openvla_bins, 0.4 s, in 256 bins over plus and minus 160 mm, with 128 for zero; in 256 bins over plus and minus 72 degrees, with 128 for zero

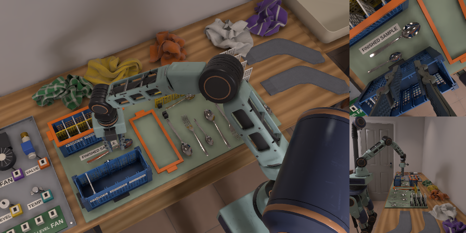R -202 99 1260, -1 52 85, 98 -17 11, 28. Base. Camera 2134, 2 -51 -86

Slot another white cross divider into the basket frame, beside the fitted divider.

185 70 168 127 141 148 52 128 128 128
